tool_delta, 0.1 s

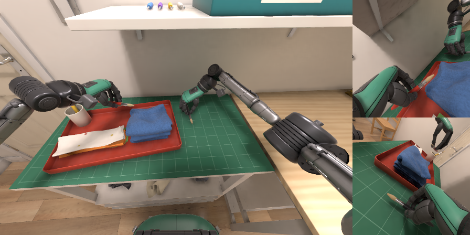R 62 422 434, -3 100 1, -99 -3 -17, 9, tips 15 31 125, 21 55 126, 4 56 125, -12 55 122, -27 51 109. L -235 297 361, 11 94 33, -27 34 -90, 9, tips 15 -33 124, 21 -57 126, 3 -57 125, -13 -53 121, -28 -54 109. Base. Head 0 36. Camera 456, 0 73 68, 100 0 0

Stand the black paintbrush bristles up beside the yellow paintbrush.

R502500490500500500491t501512497i500494498m500499499r499499499l500500500 L500500501500500500491t499493498i500505499m500502499r500499501l500499500 B500500500
